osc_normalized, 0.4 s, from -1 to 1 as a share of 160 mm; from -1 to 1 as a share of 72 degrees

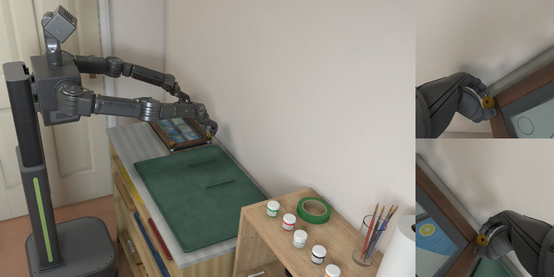R 727 -154 898, -1 0 -100, 98 18 0, 25, tips 13 21 104, 20 58 105, 5 58 105, -8 34 55, -18 33 49. L 724 156 899, 0 0 -100, -98 -18 0, 26, tips 13 -19 104, 20 -58 105, 6 -58 105, -8 -34 55, -18 -33 49. Base. Camera -142 -1773 2000, 40 75 -52, 90 -44 6

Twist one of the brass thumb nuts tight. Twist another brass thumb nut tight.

[-0.006, -0.002, -0.001, 0.000, -0.001, -0.159, 0.90, 0.014, 0.128, -0.051, -0.007, -0.052, -0.022, -0.003, -0.049, -0.027, 0.000, -0.003, -0.008, -0.001, 0.000, -0.011, -0.004, -0.001, 0.000, 0.001, 0.001, -0.158, 0.90, 0.008, -0.106, -0.036, -0.002, 0.043, -0.012, -0.007, 0.041, -0.016, 0.000, 0.000, -0.014, 0.000, 0.000, 0.000, 0.000, 0.000, 0.000]
